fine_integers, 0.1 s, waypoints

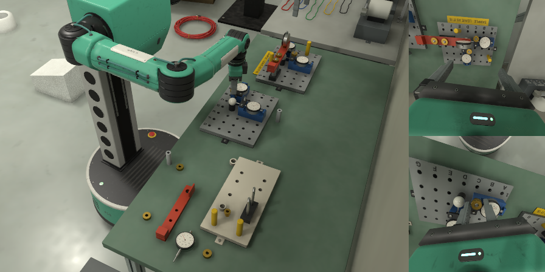R 470 105 87, 0 0 -100, -52 85 0, 32. L 551 502 272, 0 0 -100, 0 100 0, 110. Base. Camera 1019 -975 1028, -38 60 -71, 85 53 0
46955,10532,8737,8486,-30206,-44,3157,55119,50228,27235,13,-31397,6,11000,0,0,0

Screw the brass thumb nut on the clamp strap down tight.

46933,10559,8751,14850,-27601,-24,3157,55129,50207,27241,15,-31407,-10,11000,68,30,-6
